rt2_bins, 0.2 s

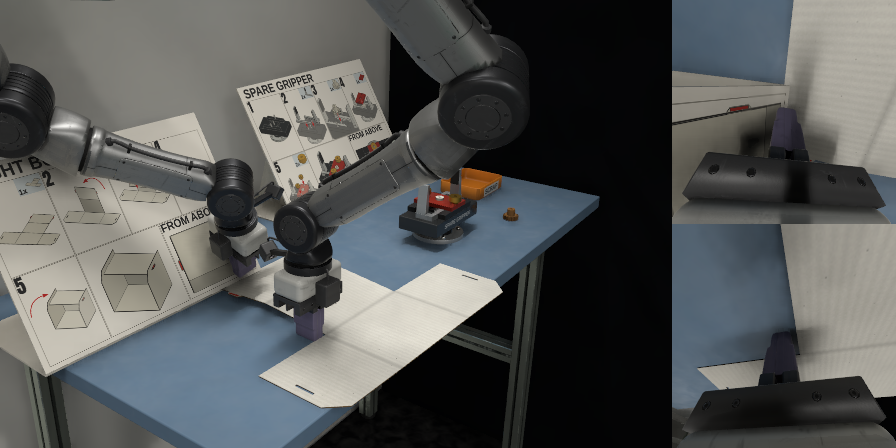R 258 -224 12, 0 0 -100, 89 -46 0, 0. L 411 -71 31, 38 5 -92, -49 -83 -24, 0. Base. Camera -692 -475 584, 90 20 -38, 21 -98 0

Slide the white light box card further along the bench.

0 128 128 128 128 128 128 255 128 128 128 128 128 128 254 128 128 128
